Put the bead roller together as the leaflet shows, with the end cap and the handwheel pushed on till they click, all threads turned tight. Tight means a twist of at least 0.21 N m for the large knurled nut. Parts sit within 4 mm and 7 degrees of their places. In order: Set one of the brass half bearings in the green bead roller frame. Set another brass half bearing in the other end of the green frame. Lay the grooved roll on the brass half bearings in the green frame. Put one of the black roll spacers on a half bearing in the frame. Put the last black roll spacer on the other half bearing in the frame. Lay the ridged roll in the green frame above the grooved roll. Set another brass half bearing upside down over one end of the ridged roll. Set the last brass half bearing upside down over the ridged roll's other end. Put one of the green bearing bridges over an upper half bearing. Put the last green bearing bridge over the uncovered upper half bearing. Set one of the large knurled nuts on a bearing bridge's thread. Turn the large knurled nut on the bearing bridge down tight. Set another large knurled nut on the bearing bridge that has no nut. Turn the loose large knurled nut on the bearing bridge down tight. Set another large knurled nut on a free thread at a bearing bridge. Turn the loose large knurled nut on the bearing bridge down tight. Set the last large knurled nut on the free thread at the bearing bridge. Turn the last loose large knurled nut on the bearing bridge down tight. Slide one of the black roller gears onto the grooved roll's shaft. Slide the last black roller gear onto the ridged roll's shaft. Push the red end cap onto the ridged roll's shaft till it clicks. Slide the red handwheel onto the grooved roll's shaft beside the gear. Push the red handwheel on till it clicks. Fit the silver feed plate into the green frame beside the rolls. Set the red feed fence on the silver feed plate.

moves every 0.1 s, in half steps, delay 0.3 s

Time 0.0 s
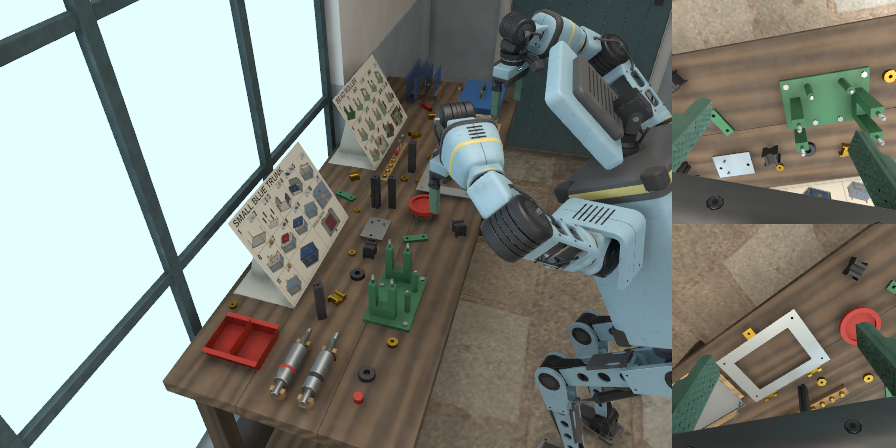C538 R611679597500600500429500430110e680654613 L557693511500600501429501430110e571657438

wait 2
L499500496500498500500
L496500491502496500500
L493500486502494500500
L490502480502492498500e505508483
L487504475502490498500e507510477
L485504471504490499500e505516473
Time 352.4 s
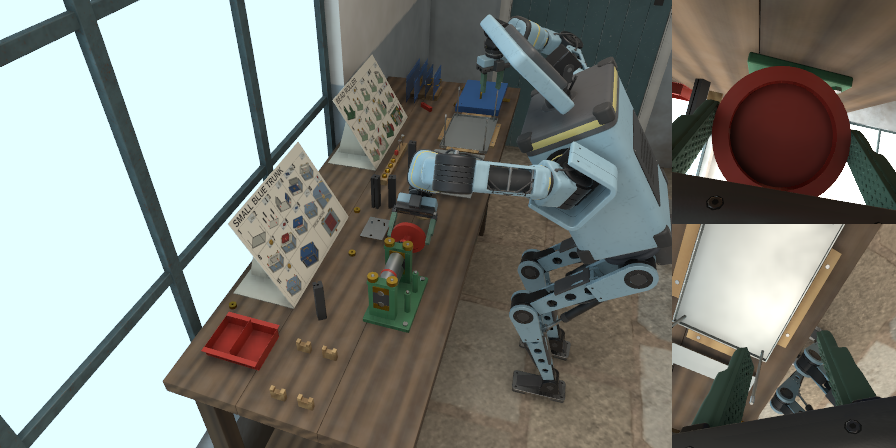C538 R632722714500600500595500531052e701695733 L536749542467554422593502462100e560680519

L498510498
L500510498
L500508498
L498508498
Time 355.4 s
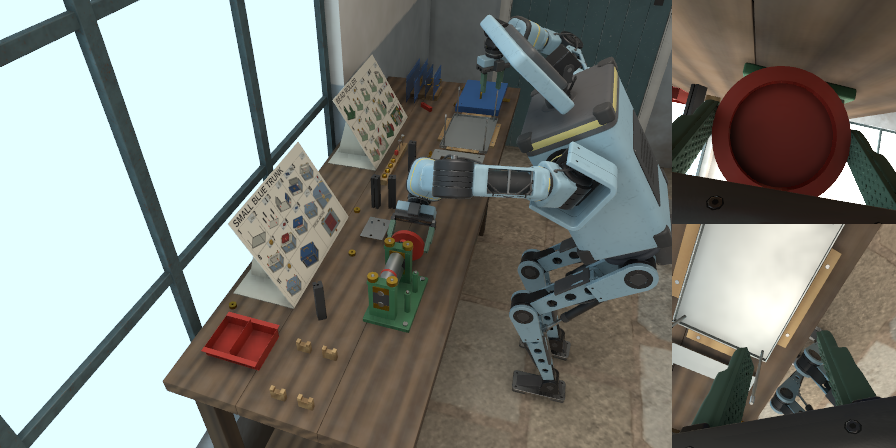C538 R632722714500600500595500531052e701695733 L534754539467553422593502462100e559683518

hold
L500498498
L500500498
L499500496
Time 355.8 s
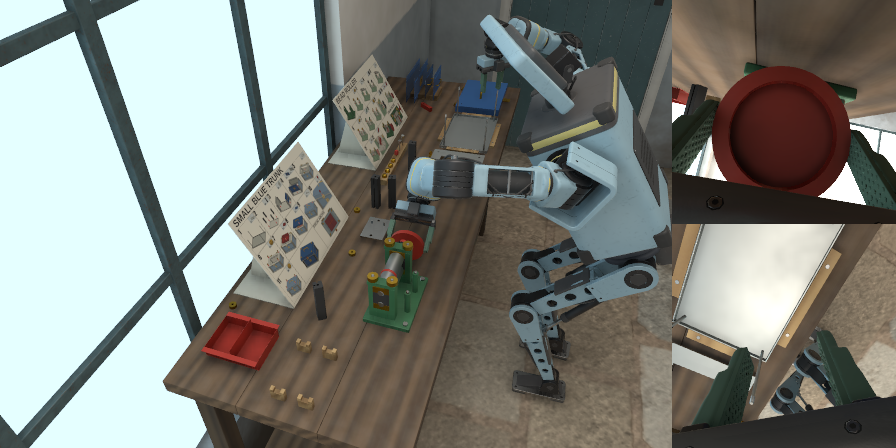C538 R632722714500600500595500531052e701695733 L534753539467553422593502462100e559683517

L499500496
L499500496
hold
L500498498
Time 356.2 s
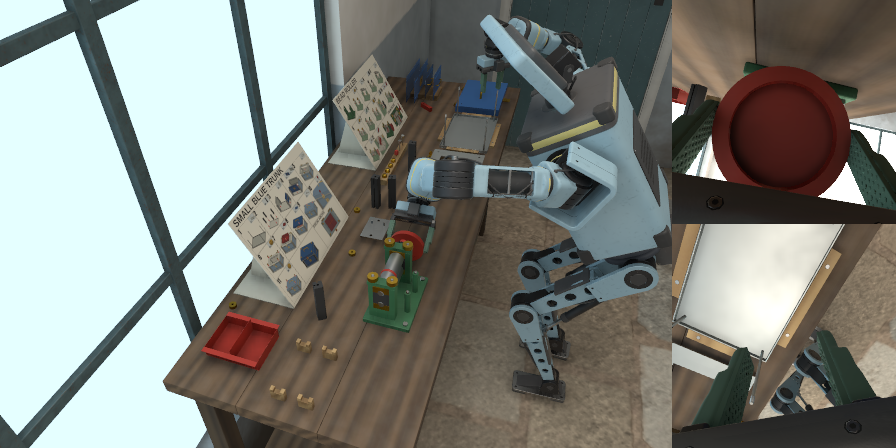C538 R632722714500600500595500531052e701695733 L534754539467553422593502462100e559683517

hold
hold
hold
L500500500
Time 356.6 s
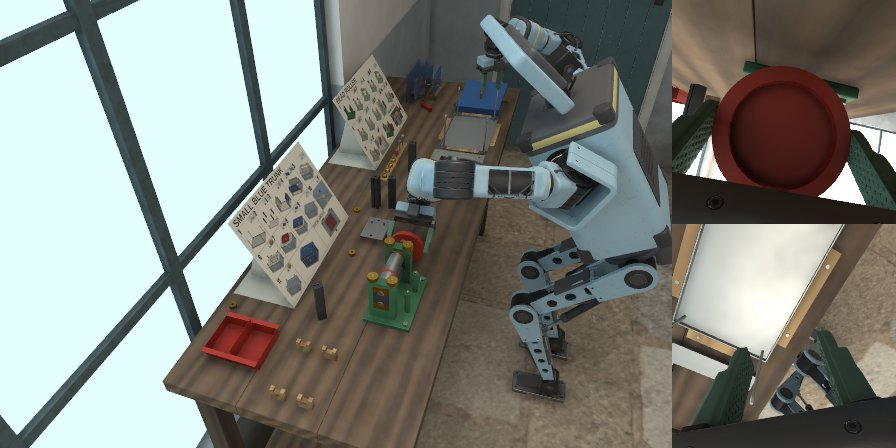C538 R632722714500600500595500531052e701695733 L534754538467553422593502462100e559683516

L497500495
L496498491
L496498489
L496500489
L496500489
L496498489
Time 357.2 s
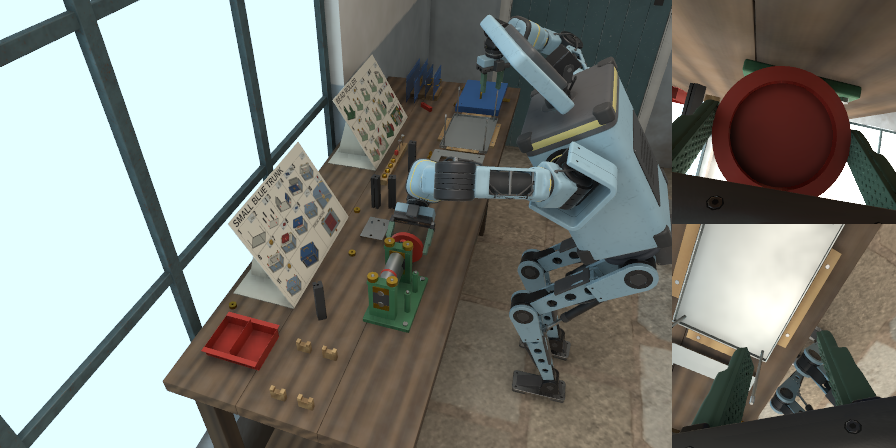C538 R632722714500600500595500531052e701695733 L533754536467553422593502462100e560683515

L496498489
L495500487
L493500482
L492500480
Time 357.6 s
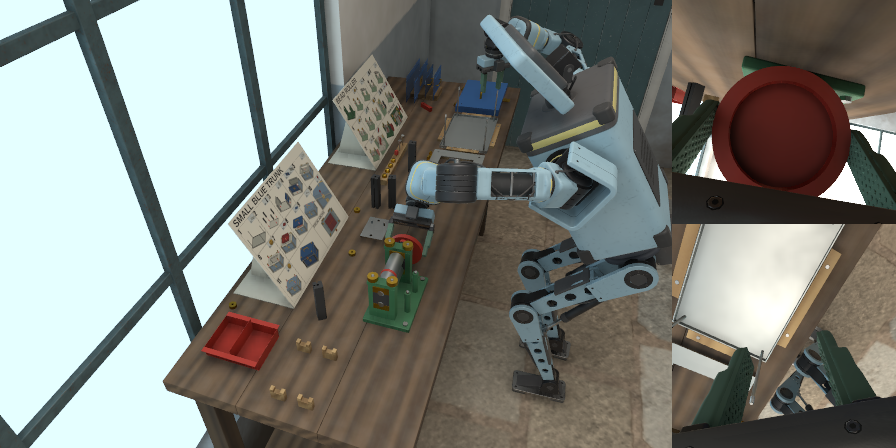C538 R632722714500600500595500531052e701695733 L532753535467554422593502462100e560683513

L500500498
hold
hold
L498500498500498500500
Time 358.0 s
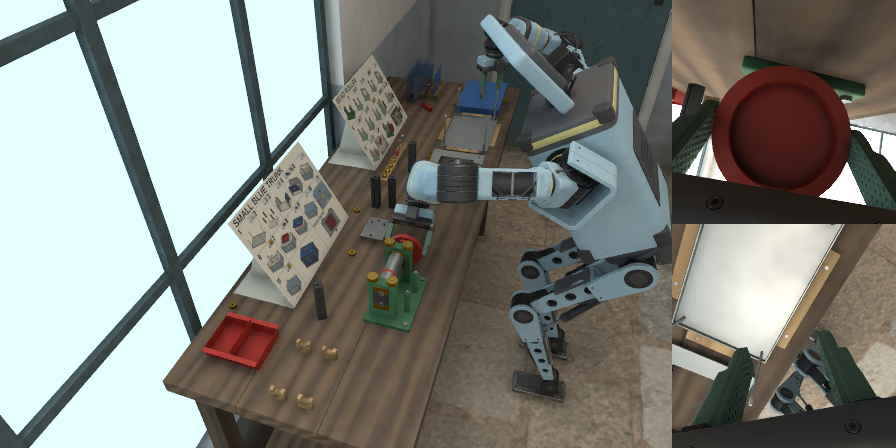C538 R632722715500600500595500531052e701695733 L532753535467554422592502462100e560683513

hold
hold
L500500500500500500500
hold
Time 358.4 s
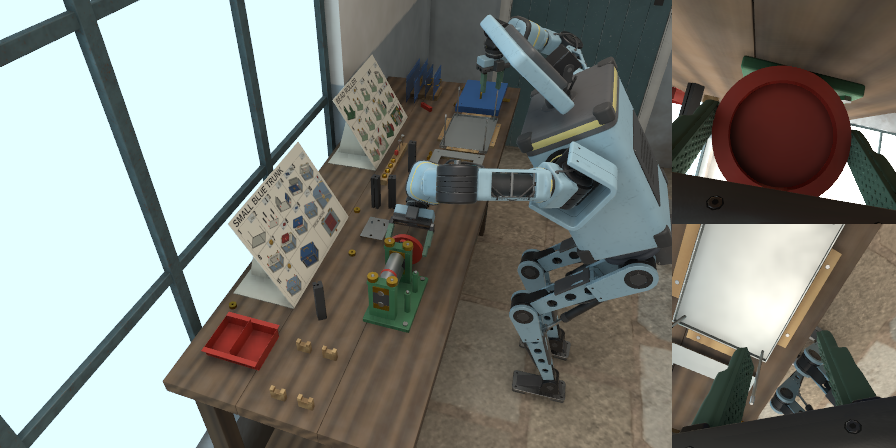C538 R632722714500600500595500531052e701695733 L532754535467554422593502462100e560683513

hold
hold
L500500500500500500511
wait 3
L501500504
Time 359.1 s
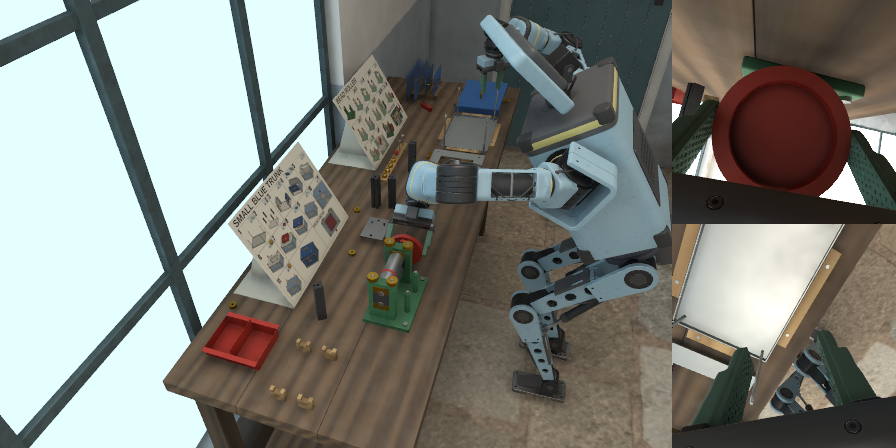C538 R632722714500600500595500531052e701695733 L532754535467554422593502462110e560683513

L507500516
L511500527498500500500
L513500529
L509500524
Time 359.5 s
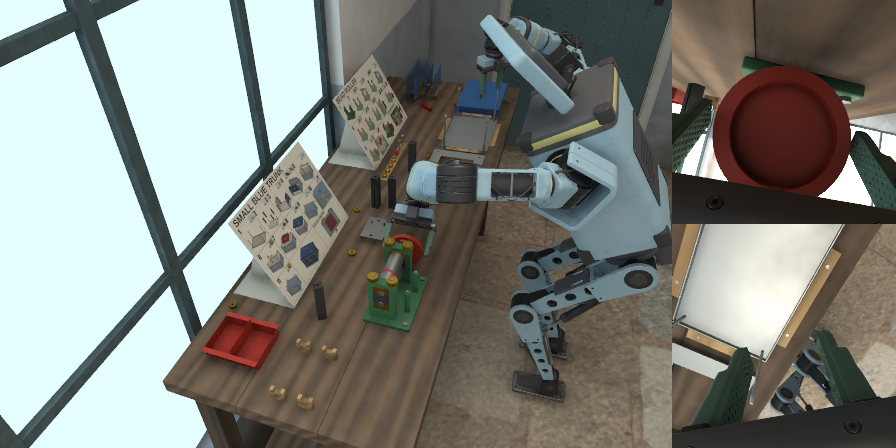C538 R632722714500600500595500531052e701695733 L533754536467554422593502462110e560684514

hold
L502500502
L500500500500500500460
L500500500500500500460
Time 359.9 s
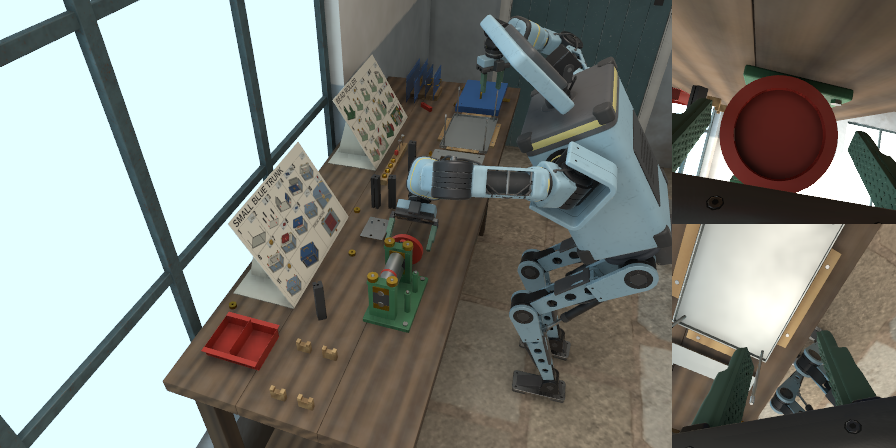C538 R632722714500600500595500531052e701695733 L535754541467553422593501462110e559684518

L500500500500500500460
L500500500500500500460
L500500500500500500462
hold
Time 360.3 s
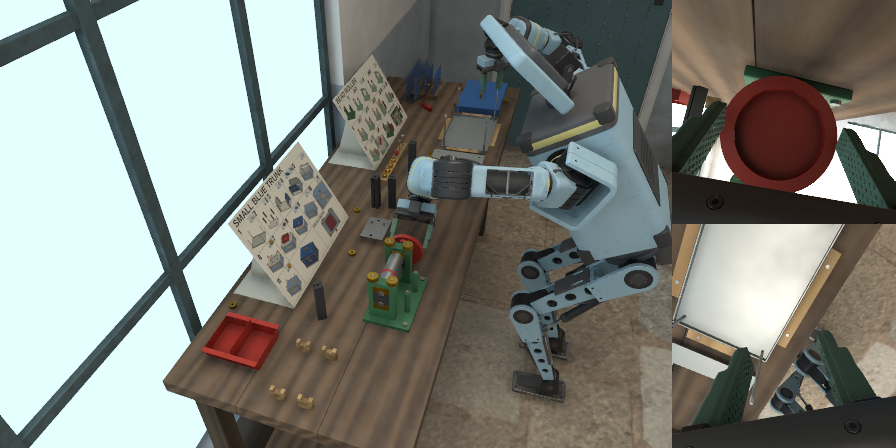C538 R632722714500600500595500531052e701695733 L535754541467553422593501462075e559684518

hold
hold
hold
L496502491
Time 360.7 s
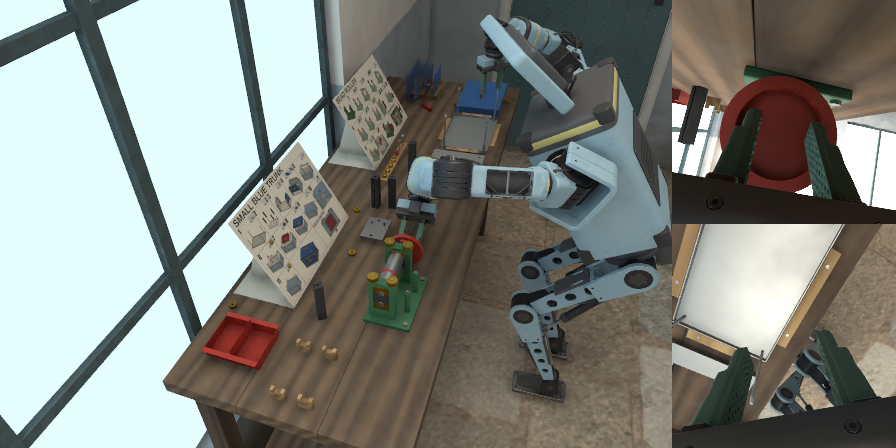C538 R632722714500600500595500531052e701695733 L535754541467553422593501462037e559684518

L491506482
L491506482
hold
hold
hold
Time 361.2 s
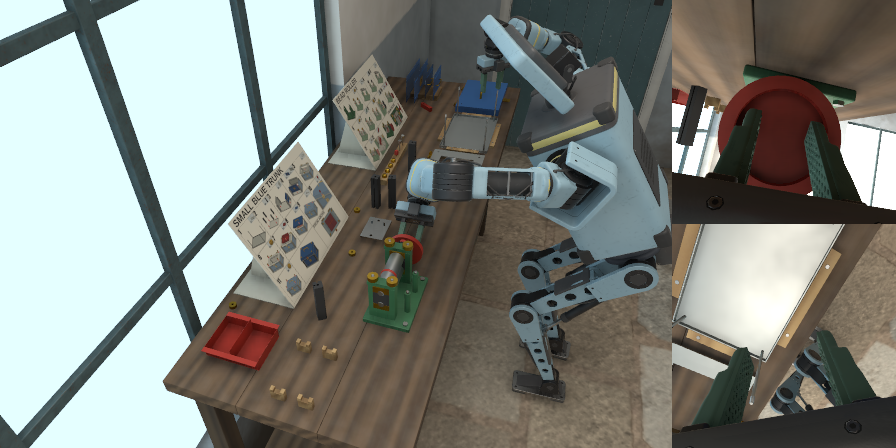C538 R632722714500600500595500531052e701695733 L534754538467553422593501462037e559685516

L500500498
L499500496
L496500491
L496500491
L496500489
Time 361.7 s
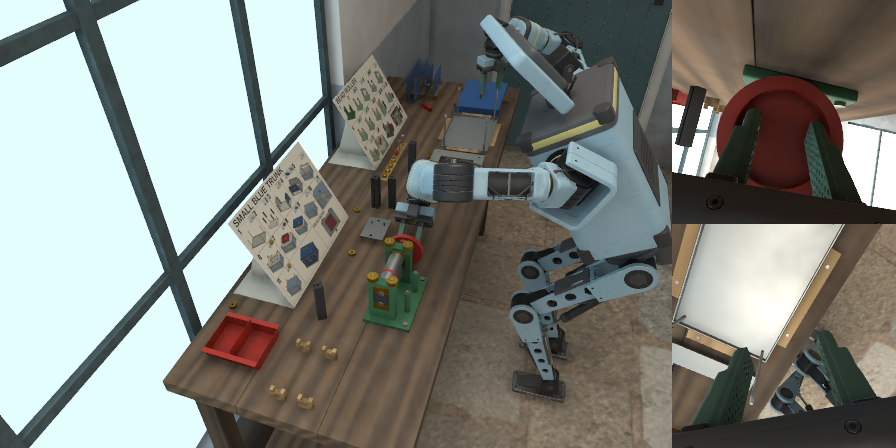C538 R632722714500600500595500531052e701695733 L534754538467553422593502462037e559685515

L496500487
L495502483e504494493
L492502480
L491502476
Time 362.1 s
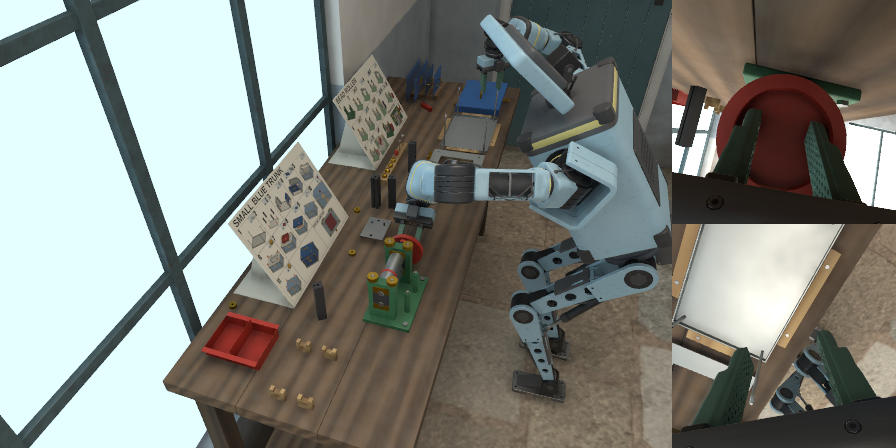C538 R632722714500600500595500531052e701695733 L533754537467554422592502462037e559685514

L489504471
L490504467
L489506465
L485506460
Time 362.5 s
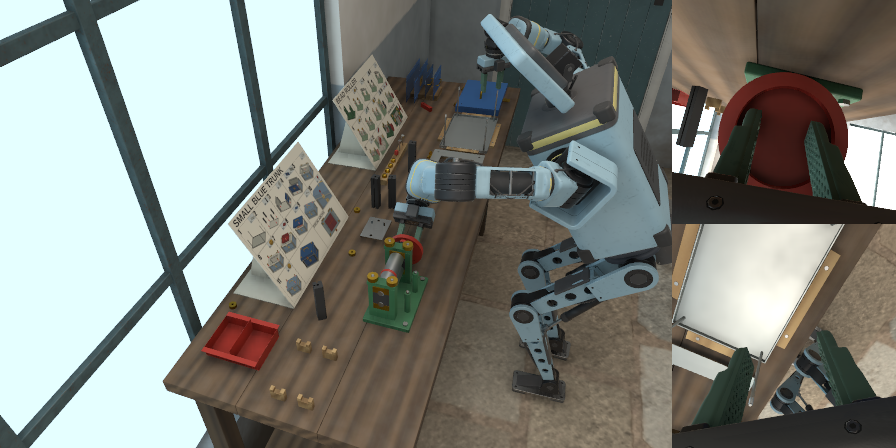C538 R632722715500600500595500531052e701695733 L533754537467554423592502461037e560684514

L499504494500500500500
L501506494498498502500
hold
hold
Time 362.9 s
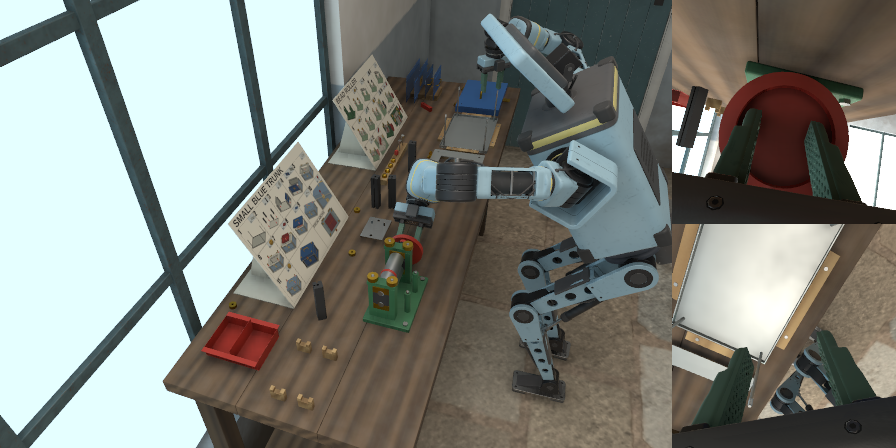C538 R632722715500600500595500531052e702695733 L533754537467555423592502461037e560683513

hold
hold
L498502489498498500500
hold
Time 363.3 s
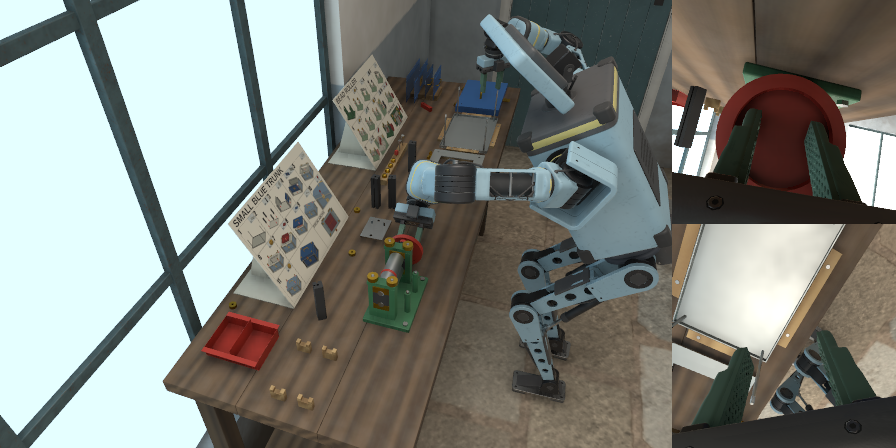C538 R632722714500600500595500531052e701695733 L533754537467554423592502462037e560684514

L498502491498498502500
hold
hold
hold
L512500521
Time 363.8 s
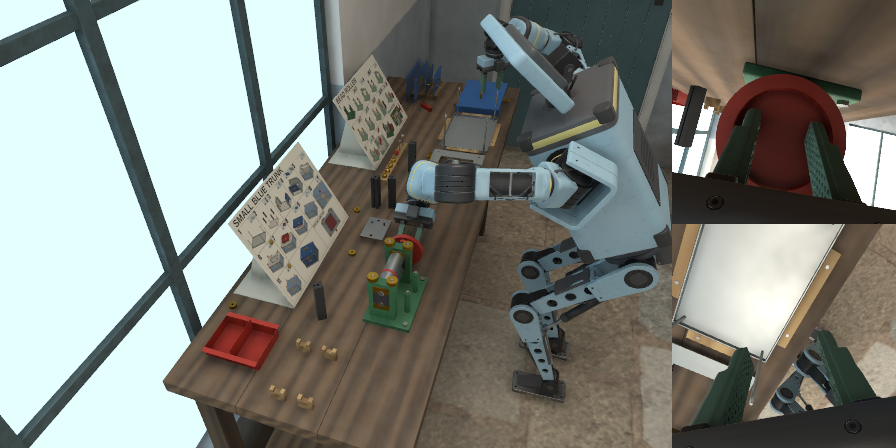C538 R632722714500600500595500531052e701695733 L533754537467554422592502462037e560684514

L521496547e489500547
L515480556e492490549
L503462545499504494540e500480531
L489466535495524464540e505476513
L478482528489546433540e506480501
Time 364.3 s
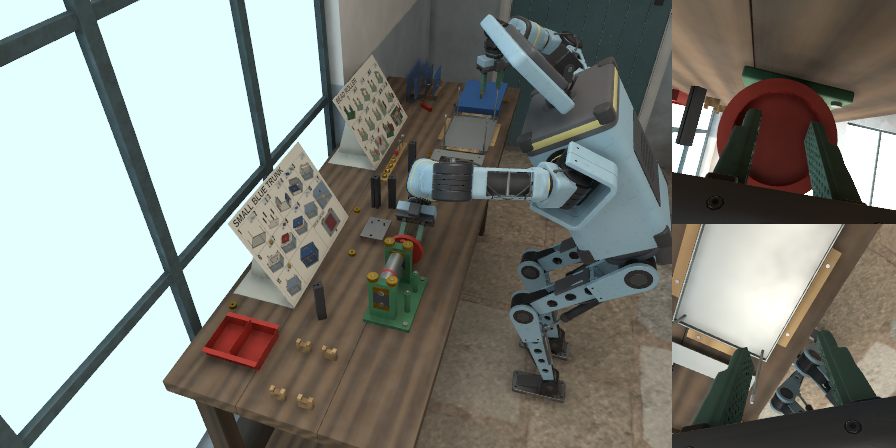C538 R632722714500600500595500531052e701695733 L536754543467553422593502462037e558684521

L476494526488558418540e505488497
L479500524488564418535e504492491
L482502521489568420500e504494489
L484500521491570423500e505494487
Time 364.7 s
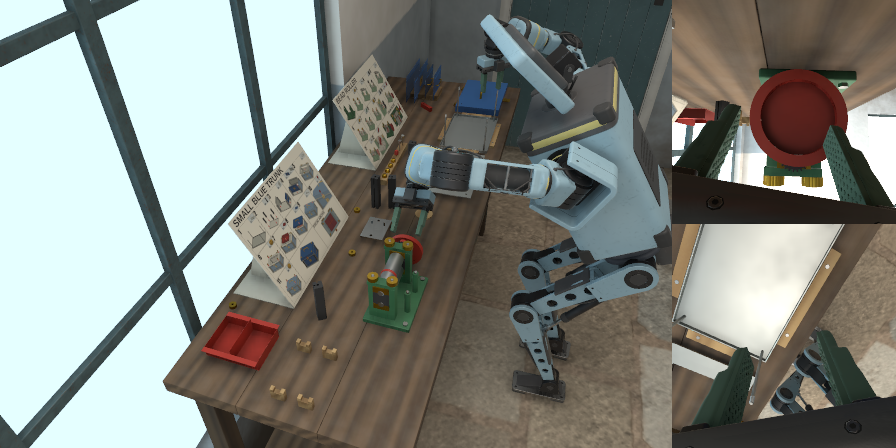C538 R632722714500600500595500531052e701695733 L533748551468560426577471443082e559680523

L484500521493574425500e505494487
L484500519494576429500
L486500520495580432500
L486502520495582434500
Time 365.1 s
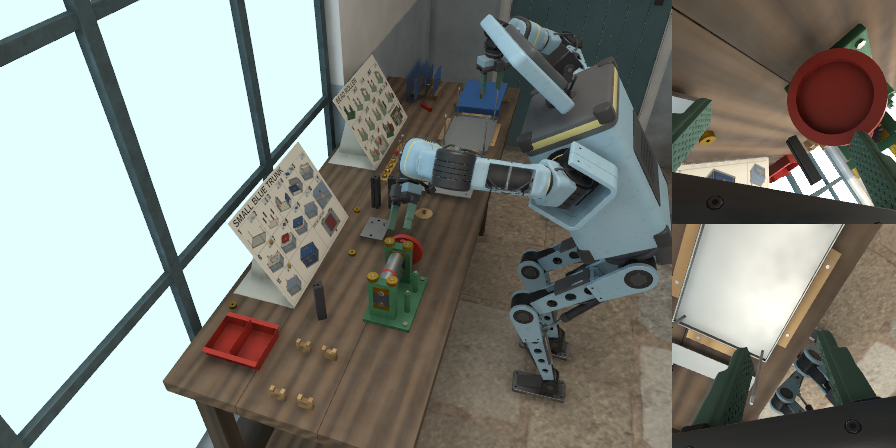C538 R632722714500600500595500531052e701695733 L529748555472572437512437423110e560678520

L486502520496586438500e503502486
L486502518497586442500e503502486
L488500518499590445500e501508484
L488500520502592447500e501508486
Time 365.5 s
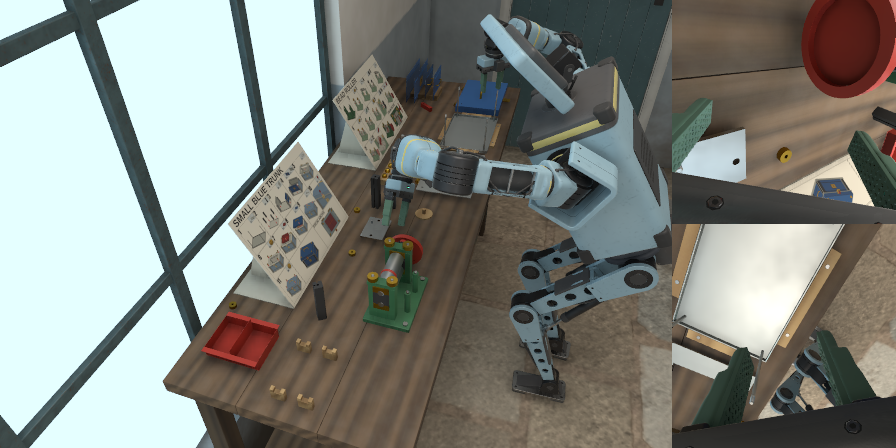C538 R632722714500600500595500531052e701695733 L526748559476582448447444437110e560679518

L486502520504592450500e501510486
L486500520503594454500e500510490
L488502520504596458500e500510492
L487502522507598463500e498516491
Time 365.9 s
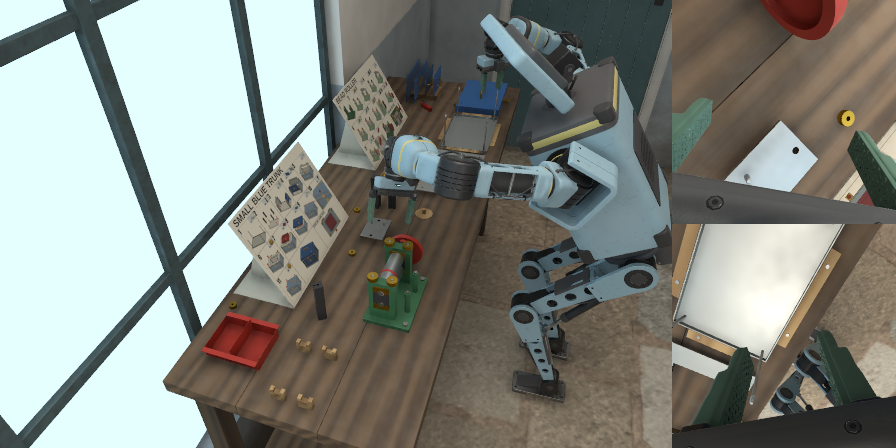C538 R632722714500600500595500531052e701695733 L524748563482590461403476490110e561680515

L485502522509600467500e498518489
L484502521510600469500e497516495
L484504521512600472500e496516499
L485506524515600476500e494520501
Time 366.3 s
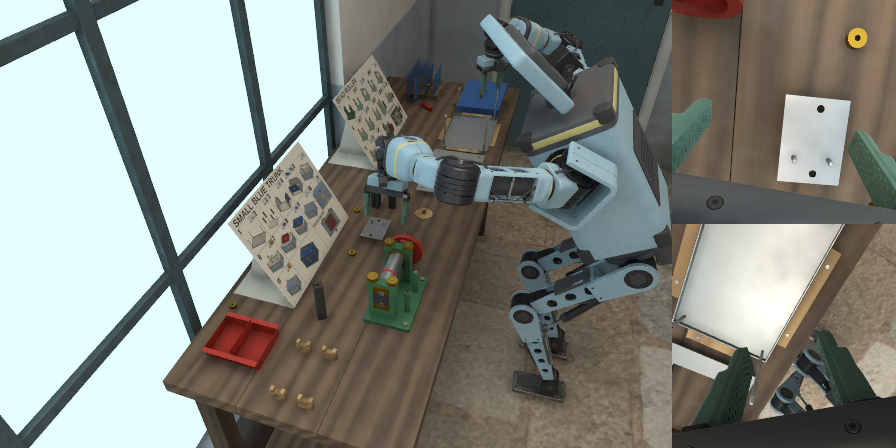C538 R632722714500600500595500531052e701695733 L521748568489596475418505557110e560683513

L483512525516602481500e493522503
L483518523515598485500e493526505
L491530516512574490500e493528503
L496536507509546496500e496522497
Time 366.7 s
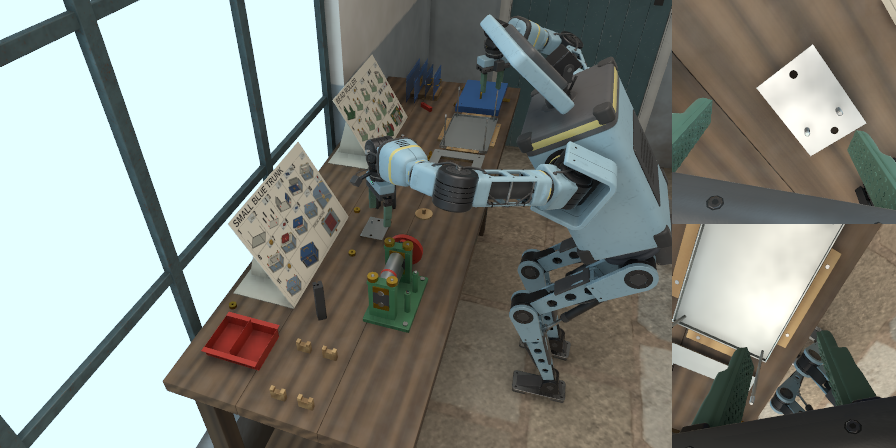C538 R632722714500600500595500531052e701694733 L517749573497600492490508599110e559688513

L498524502504522499500
hold
hold
L502500500500500500500
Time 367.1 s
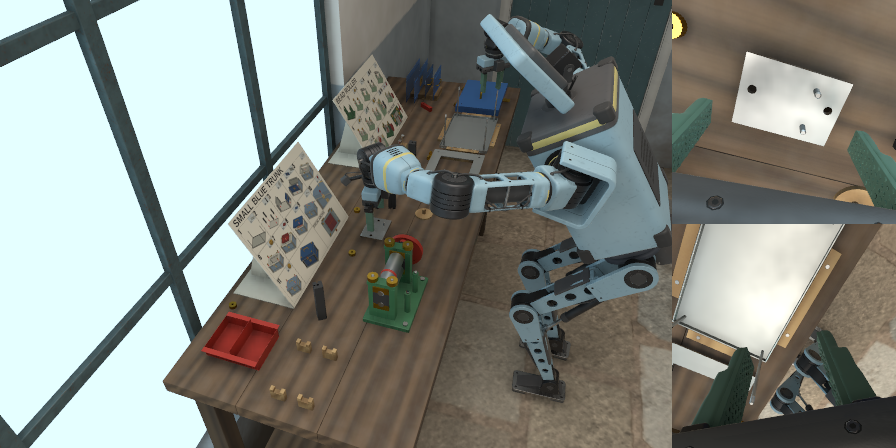C538 R632722714500600500595500531052e701695733 L515755576501600500537499593110e558693513

L500504500
L499524504502502502500
L500544508501502504500
L501548506
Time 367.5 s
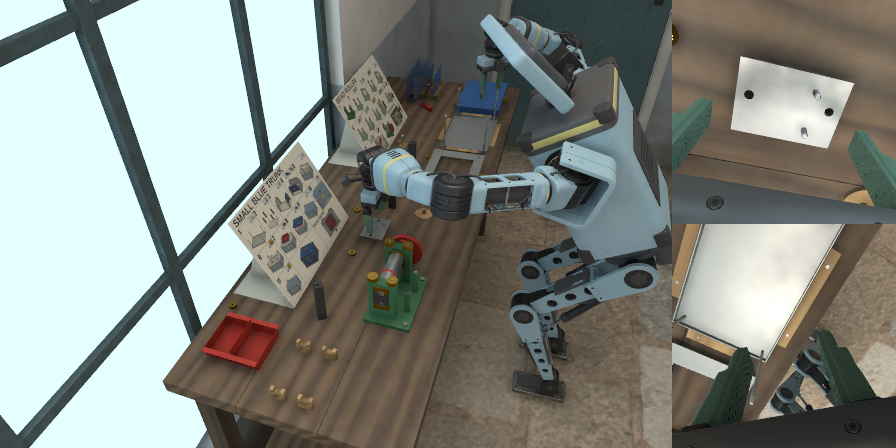C538 R632722714500600500595500531052e701695733 L515756576501600500538499592110e558693513

L500540502
L500524500
hold
hold
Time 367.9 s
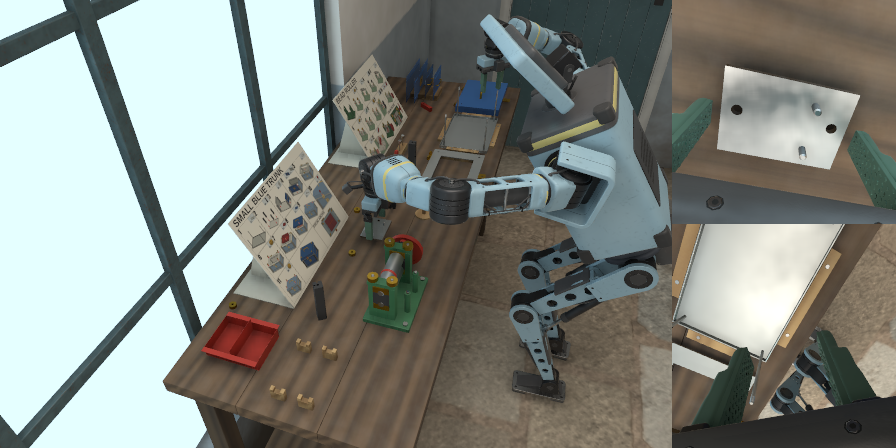C538 R632722714500600500595500531052e701695733 L515765577499600501539500592110e557697514

L500498500500500500478
hold
hold
hold
hold
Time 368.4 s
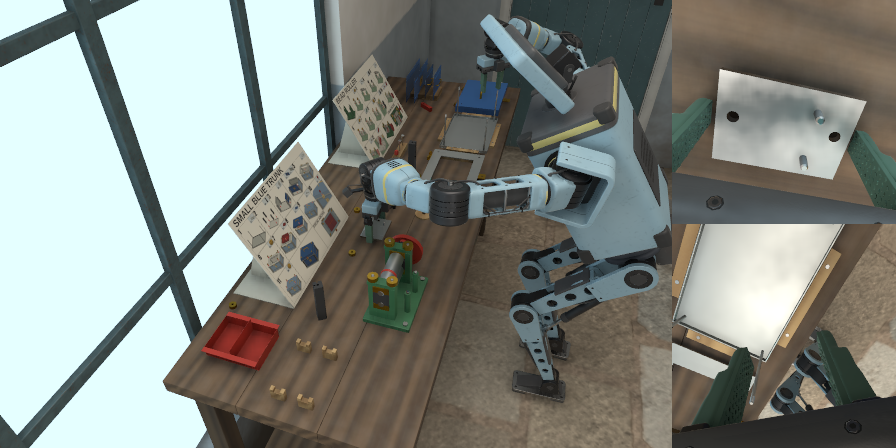C538 R632722714500600500595500531052e701695733 L515766577500600501539500592109e557698514

hold
R480500529502478500482 L500470498
R458500559505454503500 L505440495e509472485
R446502575509432504500 L518418481e517462467
R443502580512418502500 L534414462e524462450
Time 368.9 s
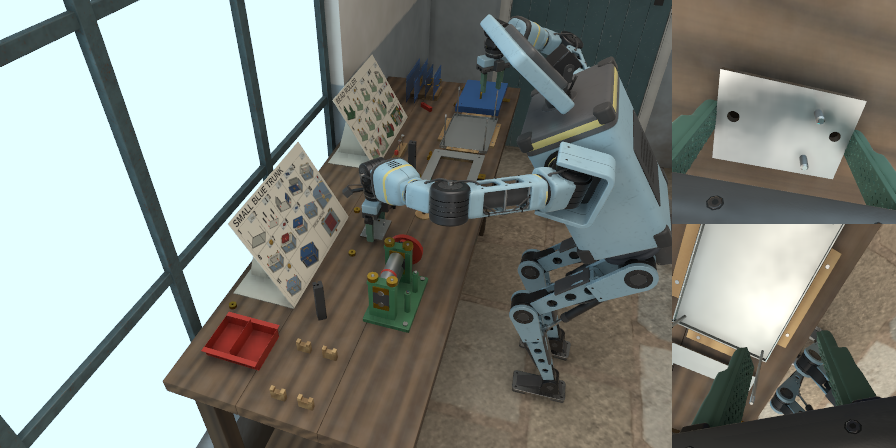C538 R630722716500600501593500537051e700694733 L515764577500600500539500592100e557697513

R444500578514410501500 L546418446e531470435
R444500575516408499500 L556426436e540476424
R447504571516406499500 L564438427e547484418
R451506570517406497500 L566446424500500498500
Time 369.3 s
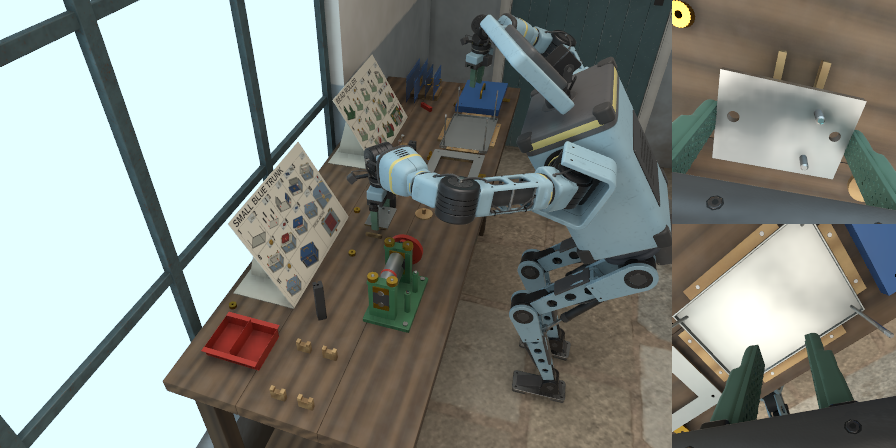C538 R620722731497600506565498576034e695693734 L520749571499600501539500592100e560691507

R452506568520404494500 L569448422
R450508567522402492500 L571448420
R452512568522402490500 L569450420
R454516568523402488500 L569450422
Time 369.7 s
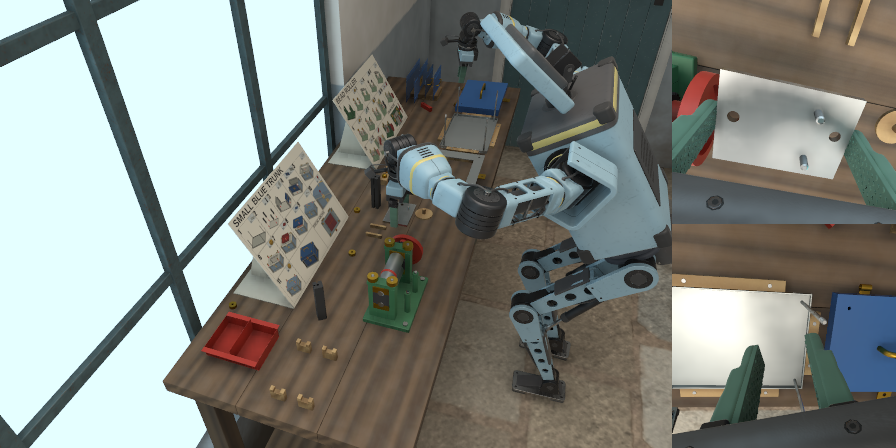C538 R608723748493599514492485599034e685691734 L535735554499600501539499592100e573688486

R452520566523402486500 L564454427e551534447
R452528566525404485500 L550464443
R452534566526404483500 L533476460
R452548566529404479500 L516486481
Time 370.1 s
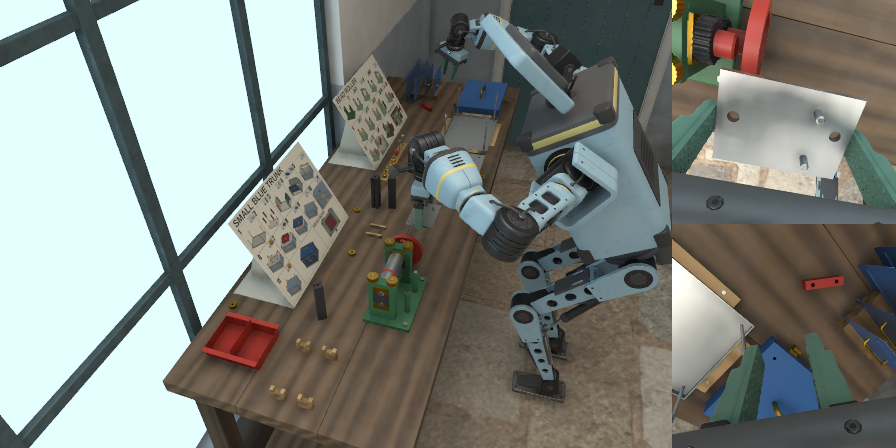C538 R598727762488597522428476565034e677692733 L550724537499600501539499592100e585694472

R455564562529404477500
R461584553529408477500
R471596541527416477500
R485586524520442484500
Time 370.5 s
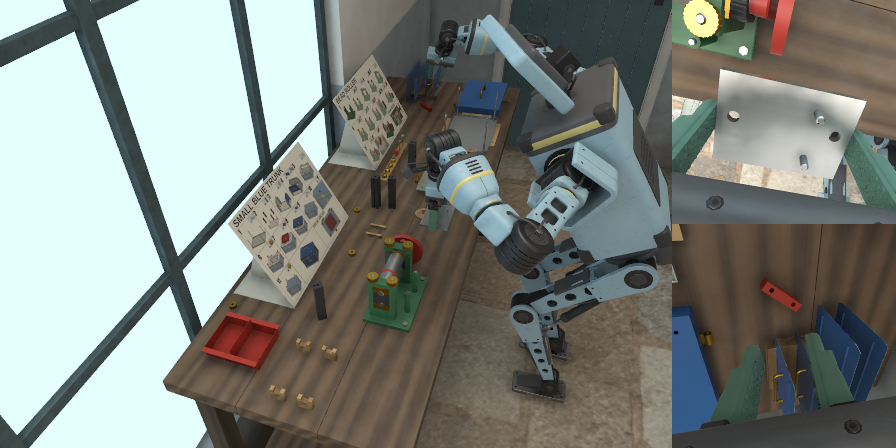C538 R588737776484594530401484497034e668695732 L554722531499600501539499592100e589696468

R494566509512470492500
R500534502504488499500
hold
R500500500
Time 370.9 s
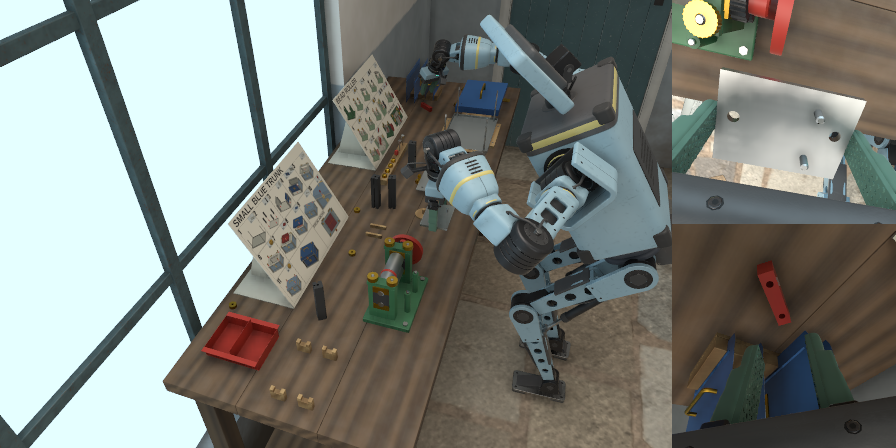C538 R584754781481592536411500454034e665702732 L554722531500600501539499592100e589696468

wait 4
R502500500
hold
hold
hold
R500518500500500498500e494498499
R500536500
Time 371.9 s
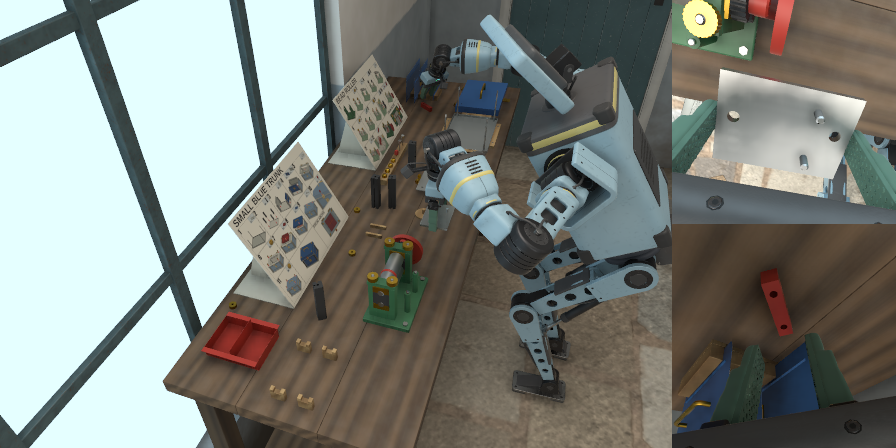C538 R584756781480591535412500452034e666703732 L554722531500600501539499592100e589696468

R500544498
R500542498
R500534500
R500528500
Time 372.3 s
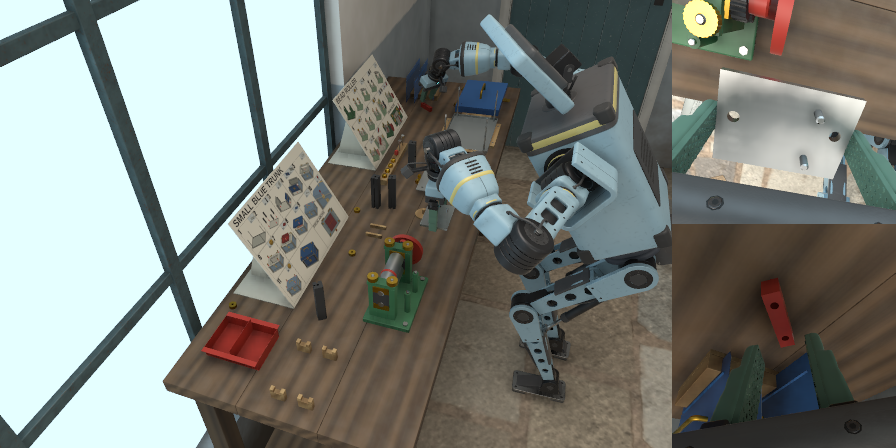C538 R584762781481592536412500453034e665704732 L554722531500600501539499592100e589696468

R500516500
hold
hold
R502500500500500500466
